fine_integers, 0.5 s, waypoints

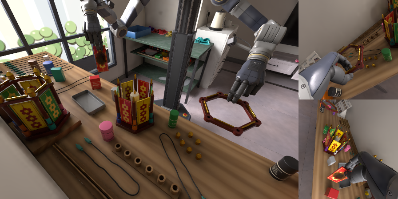R 528 -244 1053, 0 0 -100, 70 71 0, 0, tips 15 39 123, 23 50 125, 6 51 125, -10 43 56, -22 42 51. L 535 389 999, 15 -2 -99, -98 13 -15, 11, tips 15 -33 124, 23 -60 125, 6 -59 125, -10 -43 56, -22 -41 51. Base. Camera 1035 295 1307, -69 -34 -64, -47 88 4
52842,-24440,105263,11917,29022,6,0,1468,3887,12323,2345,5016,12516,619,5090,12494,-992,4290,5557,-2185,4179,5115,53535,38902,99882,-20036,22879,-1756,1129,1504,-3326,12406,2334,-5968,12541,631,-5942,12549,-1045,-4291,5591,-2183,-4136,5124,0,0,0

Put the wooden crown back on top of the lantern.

52833,-24456,105272,11917,29018,16,0,2282,8795,8724,1356,1734,10222,325,2400,10461,-1003,4313,5517,-2124,4093,5189,54282,26194,101444,-20557,22547,-1628,0,1617,-4533,12062,2265,-5302,12311,560,-5217,12208,-1016,-4264,5588,-2105,-4054,5196,12,7,1
